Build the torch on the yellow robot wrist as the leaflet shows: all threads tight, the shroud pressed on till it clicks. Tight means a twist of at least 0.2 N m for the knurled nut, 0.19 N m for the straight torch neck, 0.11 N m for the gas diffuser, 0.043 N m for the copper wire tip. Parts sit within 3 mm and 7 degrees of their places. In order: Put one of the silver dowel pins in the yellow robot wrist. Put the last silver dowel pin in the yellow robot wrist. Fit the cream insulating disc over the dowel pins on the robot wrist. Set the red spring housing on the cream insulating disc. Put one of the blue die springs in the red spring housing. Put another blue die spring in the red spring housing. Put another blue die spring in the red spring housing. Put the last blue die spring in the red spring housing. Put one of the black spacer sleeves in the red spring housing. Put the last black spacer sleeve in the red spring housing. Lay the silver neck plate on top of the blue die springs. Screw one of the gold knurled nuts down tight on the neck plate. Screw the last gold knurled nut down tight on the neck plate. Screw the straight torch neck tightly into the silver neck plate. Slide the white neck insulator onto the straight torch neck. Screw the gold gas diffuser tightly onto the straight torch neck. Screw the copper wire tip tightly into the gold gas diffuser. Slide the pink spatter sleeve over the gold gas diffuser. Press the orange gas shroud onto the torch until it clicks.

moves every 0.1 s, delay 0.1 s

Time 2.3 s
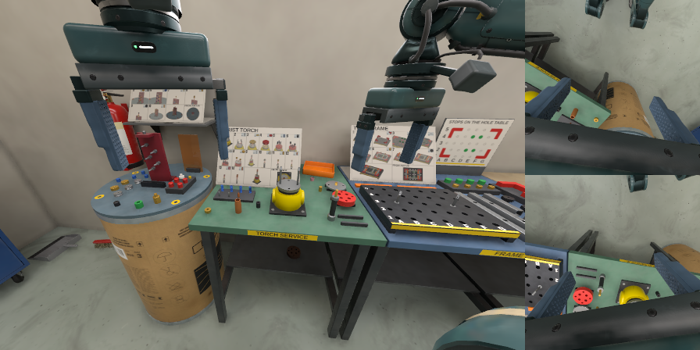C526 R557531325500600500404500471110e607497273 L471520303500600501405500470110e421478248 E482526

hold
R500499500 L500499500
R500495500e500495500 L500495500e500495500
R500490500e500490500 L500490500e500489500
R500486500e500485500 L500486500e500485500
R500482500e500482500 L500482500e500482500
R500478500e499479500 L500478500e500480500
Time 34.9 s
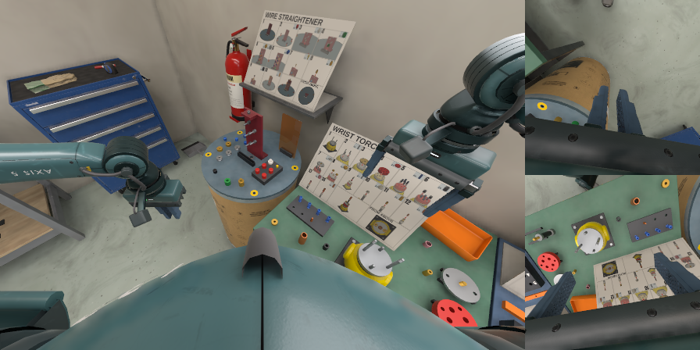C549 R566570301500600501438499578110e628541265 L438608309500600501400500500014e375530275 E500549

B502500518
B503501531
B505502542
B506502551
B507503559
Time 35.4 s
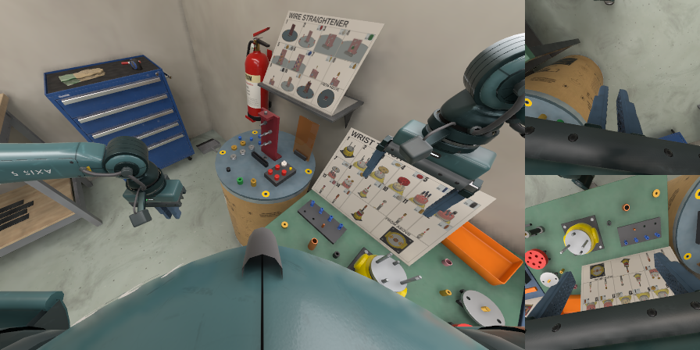C549 R566570301500600501438499578110e628541262 L438608309500600501400500500014e376530277 E500549

B507503566
B507503571
B508503574
B509504576
B509504576
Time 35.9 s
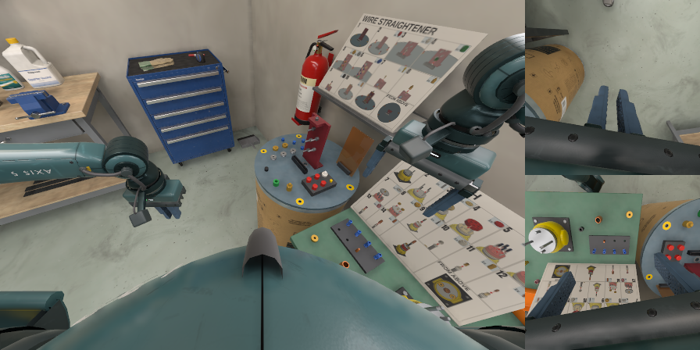C549 R566570301500600501438499578110e629541261 L438608309500600501400500500014e377530278 E500549

B508503574
B507503571
B507503566
B507502559
B506502551
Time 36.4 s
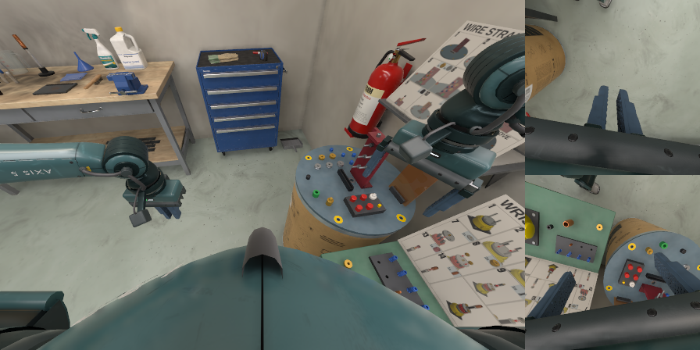C549 R566570301500600501438499578110e628541262 L438608309500600501400500500014e376530277 E500549

B504502542
B503501531
B502501520
B501500509
B500496502
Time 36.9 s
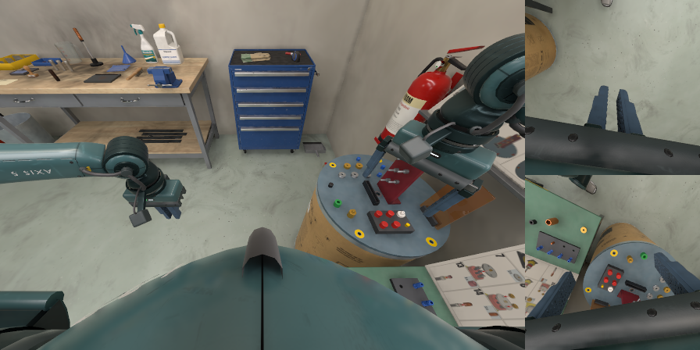C549 R566570301500600501438499578110e627541264 L438608309500600501400500500014e375530275 E500549

B500489499
B500481500
B500477500
B500479500
B500486500
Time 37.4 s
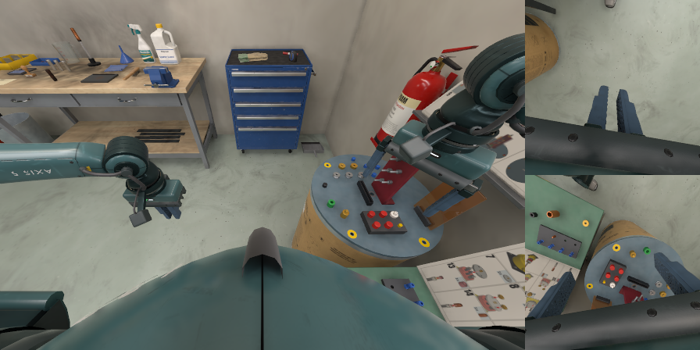C549 R566571301500600501438499578110e626541265 L438608309500600501400500500014e373530275 E500549

hold
hold
hold
hold
hold
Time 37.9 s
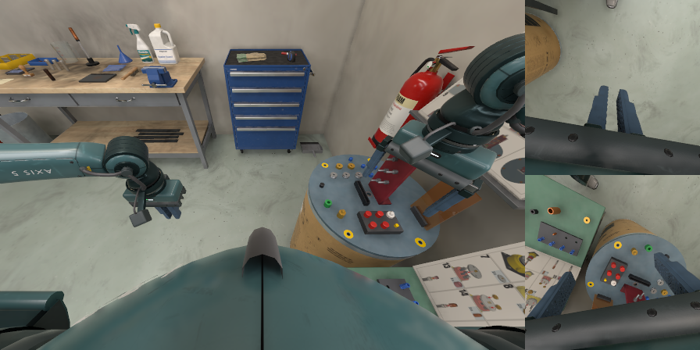C549 R566570301500600501438499578110e628541265 L438608309500600501400500500014e375530275 E500549

hold
hold
R519499489500505501500
R538498478499509501500
R544497473499511501500
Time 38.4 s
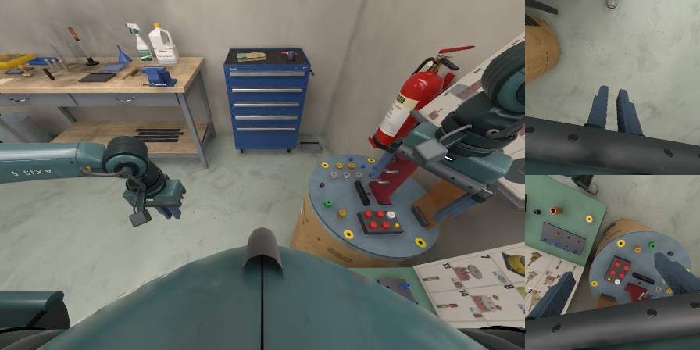C549 R572570297499600501442499581110e630540259 L438608309500600501400500500014e375530274 E500549

R543496474499511502500
R543496476499511502500
R543497476499511501500
R543497475499511501500e488484440
R544497475499511501500
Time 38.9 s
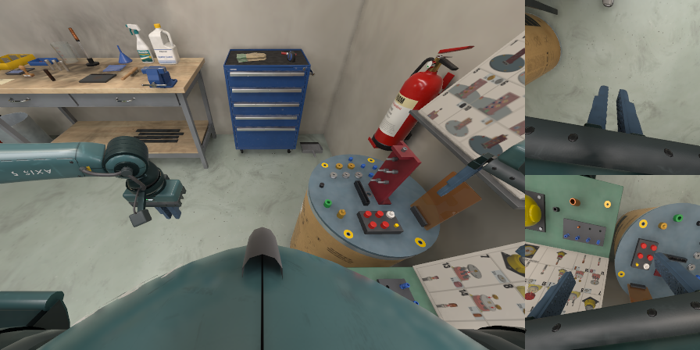C549 R596569283496600499460499592110e632527220 L438608309500600501400500500014e375530275 E500549

R544497475499511501500
R543497475499511501500
R543497475499511501500
R543497475499511501500
R543497476499511501500
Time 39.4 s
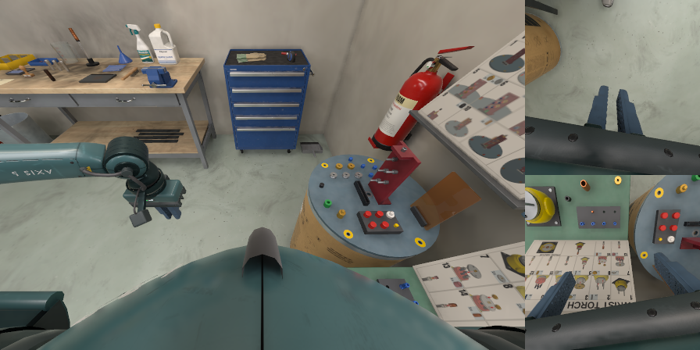C549 R620567269493600499480499598110e622522196 L438608309500600501400500500014e375530275 E500549

R544497476500511501500e490502485
R544497475500511501500
R543497475500511502500
R543497476499511501500
R544497476499511501500
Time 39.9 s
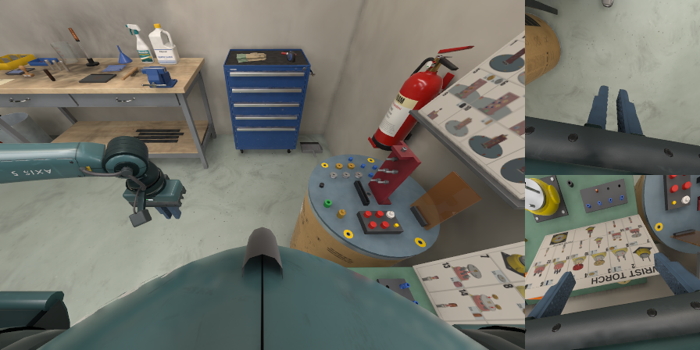C549 R644565255489599501502499600110e616521188 L438608309500600501400500500014e375530275 E500549

R544497476500511501500
R543497476500511501500
R543498476500511501500
R543498477500510501500e507490514
R538497480500509501500
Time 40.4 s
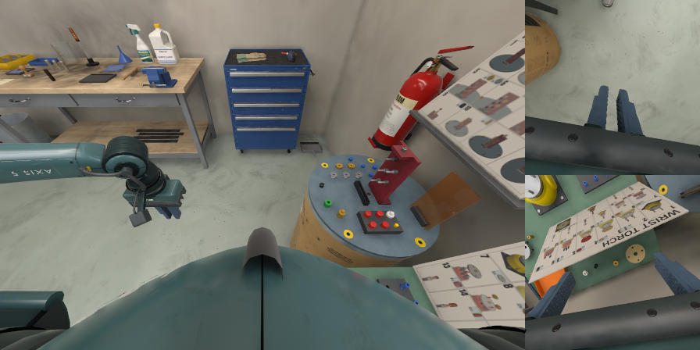C549 R668564241486599504523499597110e618520190 L438608309500600501400500500014e375530275 E500549

R530498485499508500500
R517499492
R506500498500501500500
hold
hold
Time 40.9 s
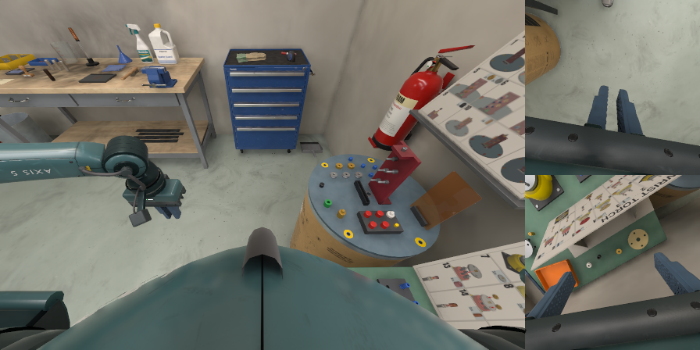C549 R678563234485599505532500595110e621517196 L438608309500600501400500500014e375530275 E500549

R500500501
hold
Re499494501
R500500501e497483503
Re495476505
Re494473508
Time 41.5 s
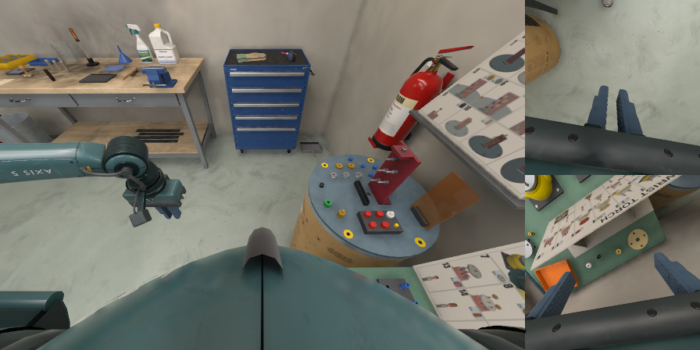C549 R678563235486599505532500595110e620514196 L438608309500600501400500500014e375530275 E500549

Re494474510
Re495476512
Re495477514
Re495478515
Re496480517
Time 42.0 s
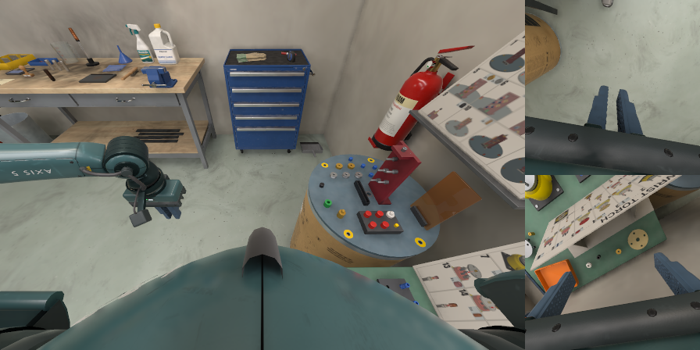C549 R678563235486599505531500595110e618500202 L438608309500600501400500500014e375530275 E500549

R500500501e496481519
Re496483520
Re497485521
Re497486523
Re497488524
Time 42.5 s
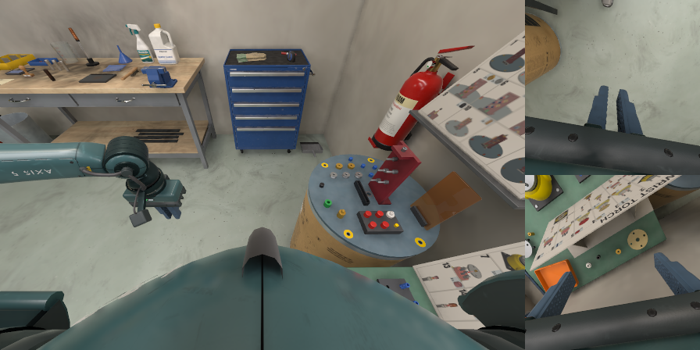C549 R678563235485599505531500595110e616490213 L438608309500600501400500500014e375530275 E500549

Re498491521
hold
hold
hold
B504500500
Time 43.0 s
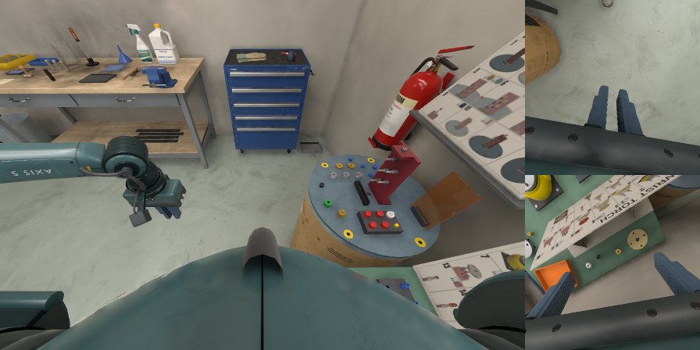C549 R678563235486599505531500595110e615487221 L438608309500600501400500500014e375530275 E500549

B514500501
B527500502
B532500502
B525500502
hold
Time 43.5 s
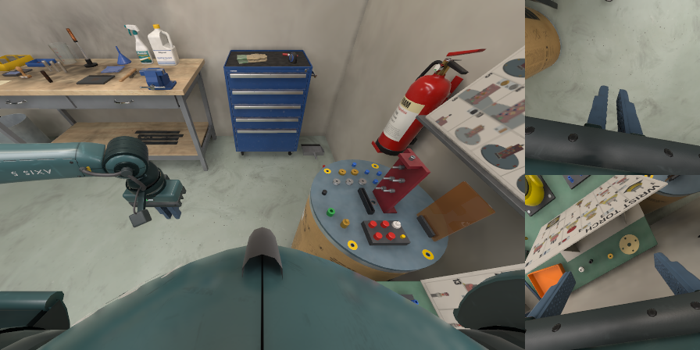C549 R678563235486599505532500595110e615487218 L438608309500600501400500500014e375530272 E500549

hold
hold
hold
hold
hold
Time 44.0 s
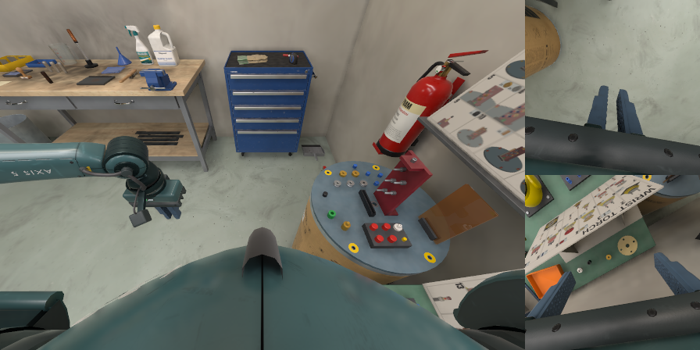C549 R678563235485599505532500595110e615487221 L438608309500600501400500500014e375530275 E500549

hold
hold
hold
hold
R500501500 L500501500
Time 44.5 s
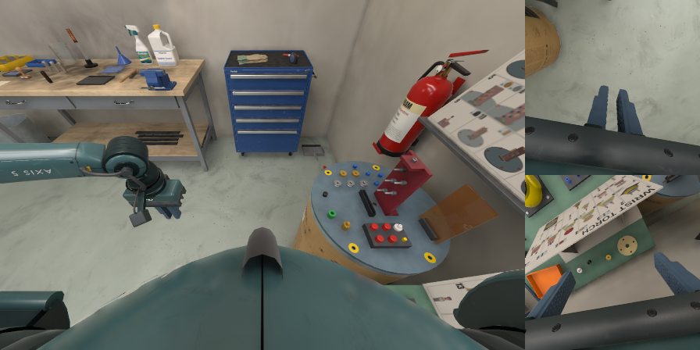C549 R678563235486599505532500595110e615487221 L438608309500600501400500500014e375530275 E500549

R500506500e500506500 L500506500e500506500
R500515500e500515500 L500515500e500515500
R500522500e500521500 L500522500e500521500
R500525500e501522500 L500524500e500522501
R500524500e501521499 L500523500e500521501
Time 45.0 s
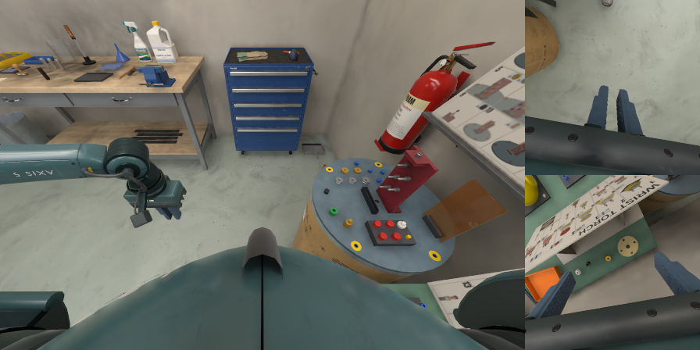C549 R678564235486599505532500595110e615486221 L438609309500600501400500500014e375529275 E500549

R500520500e500520500 L500520500e500520500
R500513500e498518501 L500513500e499518498
L500505500
hold
hold
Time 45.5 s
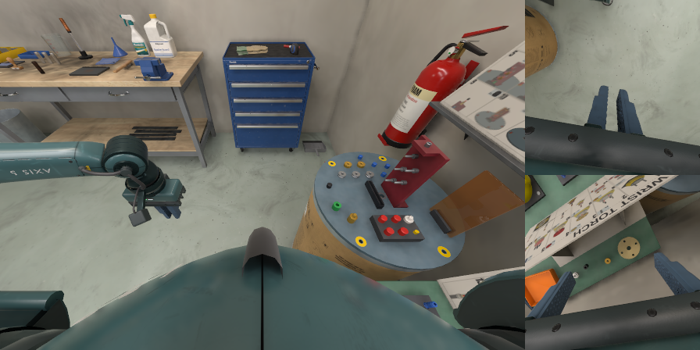C549 R678562235485599505531500595110e615487221 L438608309500600501400500500014e375530275 E500549

hold
hold
R515510511498500494500
R529520521497499489500
R527531520497499491500
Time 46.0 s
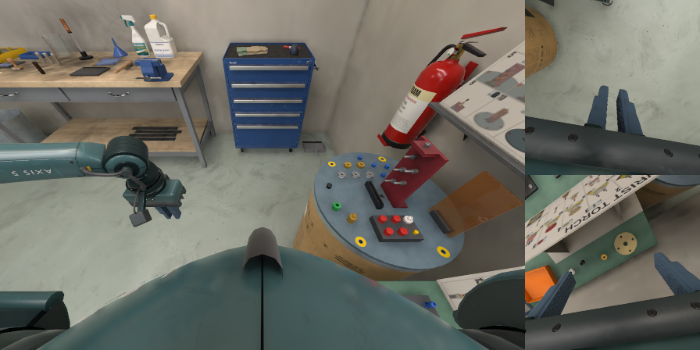C549 R683565238491600503531500595110e616488223 L438608309500600501400500500014e375530275 E500549

R519538514498500493500
R510543507
R503546502
R500547500
R500547500e511521505
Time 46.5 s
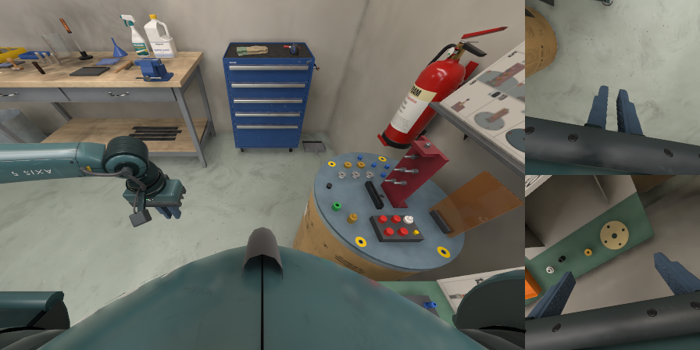C549 R690588243499600501531500595110e624498227 L438608309500600501400500500014e375530275 E500549

R500547500e510523506
R500547500
R500546501
R500546500
R502547500
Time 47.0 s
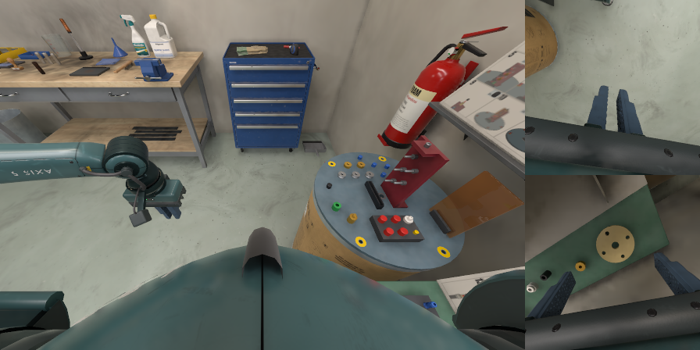C549 R690614243499600501531499595110e630512230 L438608309500600501400500500014e375530275 E500549

R504546500
R505541500
R505534500
R504519500
R502506500
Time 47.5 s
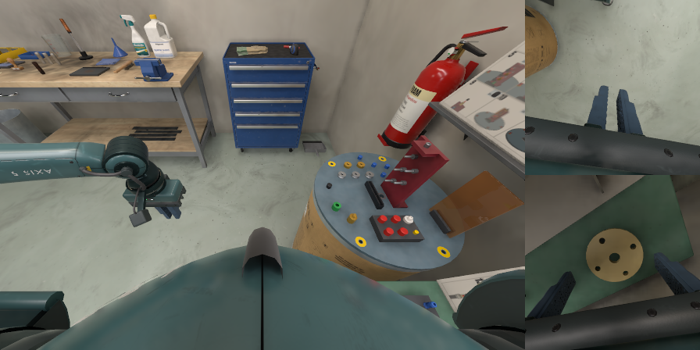C549 R692636243499600501530499595110e634533233 L438608309500600501400500500014e375530275 E500549

hold
hold
R499511502
R498521504
R499519503
R501509501
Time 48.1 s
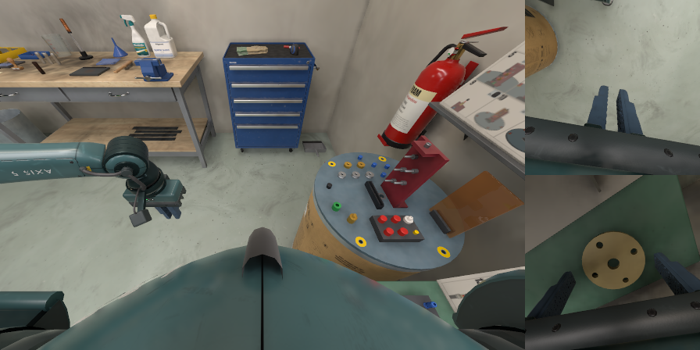C549 R692641244499600501530499595110e634539235 L438608309500600501400500500014e375530275 E500549

R500505500
R499505500
R500504500
hold
hold
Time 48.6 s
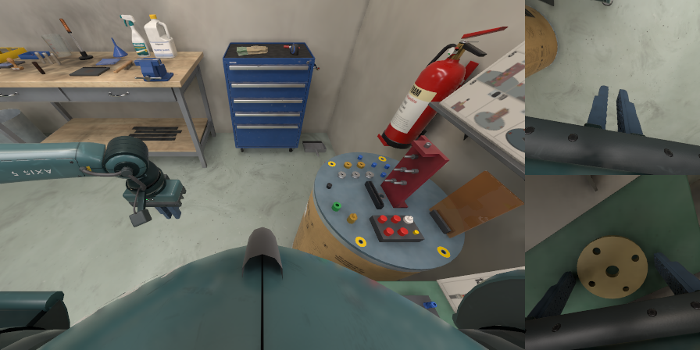C549 R692645244500600501530499595110e633543235 L438608309500600501400500500014e375530275 E500549

hold
R500500500500500500460
R500500500500500500460
R500500500500500500460
R500500500500500500460
R500500500500500500490
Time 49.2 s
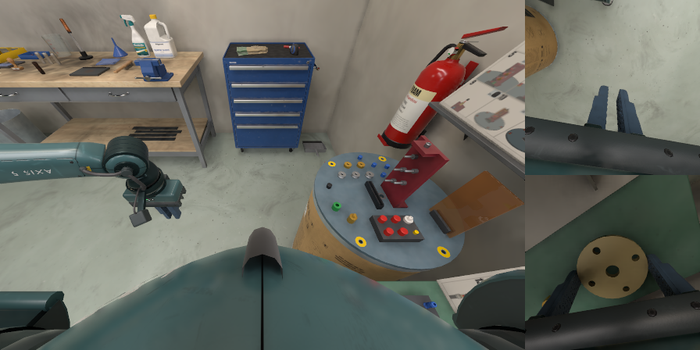C549 R692645244500600501530500595092e633543235 L438608309500600501400500500014e375530275 E500549

R500500500500500500490
R500500500500500500490
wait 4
R500490500
R499478500
R497465500
R495457500
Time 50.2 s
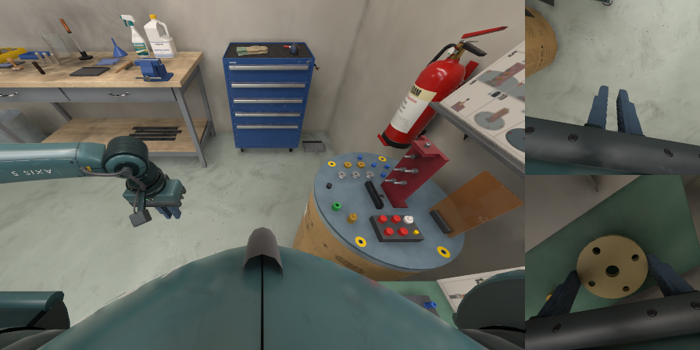C549 R691640244500600501530500595092e634538234 L438608309500600501400500500014e375530275 E500549

R496452500
R496452500
R498451500
R499451500
R500451500
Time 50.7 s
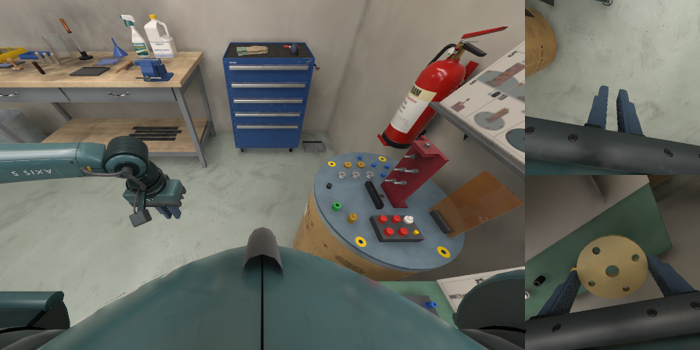C549 R690615244500600501531500595092e631515230 L438608309500600501400500500014e375530275 E500549

R500452500
R500451500
R500451500e488475499
R500452500e488477500
R500456500e489481499
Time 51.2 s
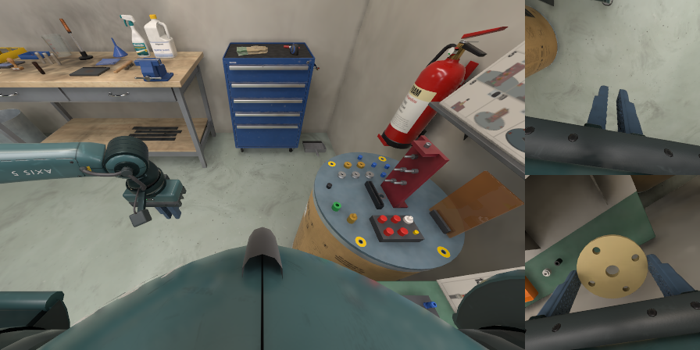C549 R690587244500600501531499595092e624499227 L438608309500600501400500500014e375530275 E500549

R500473500e493490499
hold
hold
hold
R500499500
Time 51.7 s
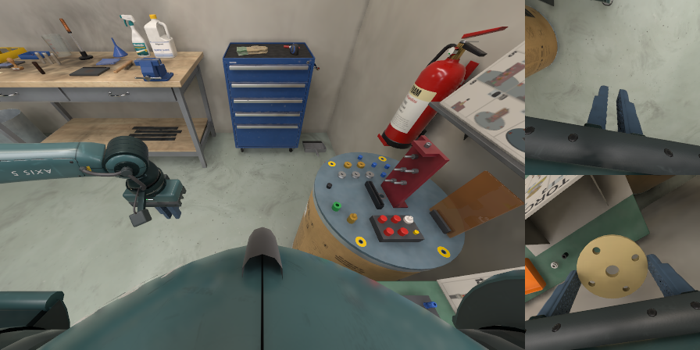C549 R690575244500600501531500595092e621494227 L438608309500600501400500500014e375530275 E500549

R500494500e500494500 L500495500e500494500
R500487500e500486500 L500487500e500486500
R500480500e499480500 L500479500e500480500
R500476500e499478500 L500476500e500478499
R500475500e499477500 L500476500e500478499
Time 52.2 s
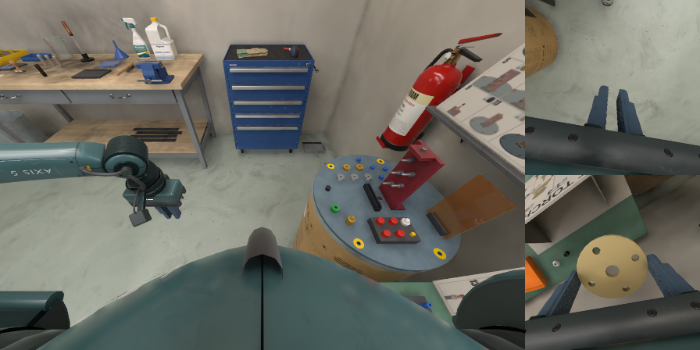C549 R690575244500600501531500595092e621494227 L438608309500600501400500500014e375530275 E500549

R500479500e500478500 L499480500e500479500
R500487500e501483500 L500487500e500483501
hold
R500500500 L500500500
hold
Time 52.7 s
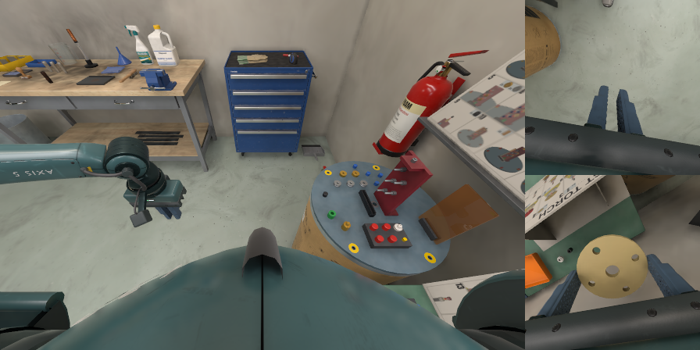C549 R690576244500600501531500595092e621494227 L438609309500600501400500500014e375531275 E500549

R500498500
hold
hold
R498500500
R496502501500499500500
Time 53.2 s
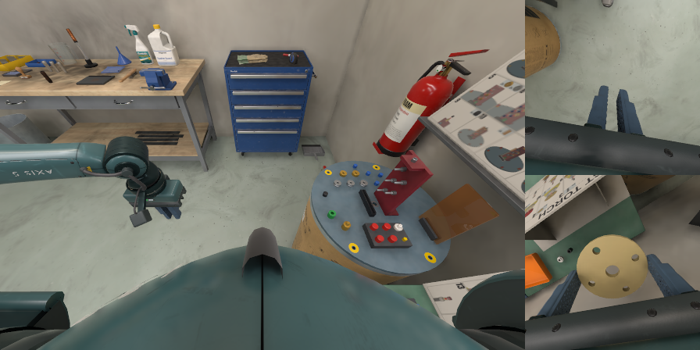C549 R690576244500600501531500595092e621494227 L438608309500600501400500500014e375530275 E500549

R492504503500498500500e497498492
R488506505500497500500e496498487
R484508507500496500500e496498484
R480509509500495500500e496499481
R477509512500494500500e496502478
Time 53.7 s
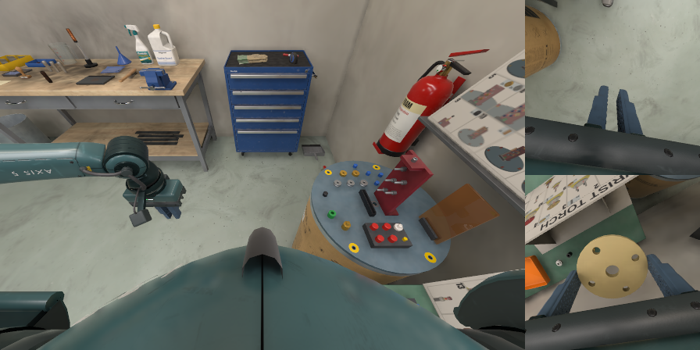C549 R683579247500600501525500597092e620493222 L438608309500600501400500500014e375530275 E500549

R477507514500493500500e497506475
R478504515500492500500e499511474
R479501515500491501500e501516475
R481498516500490501500e503521477
R485495516500491500500e505524480
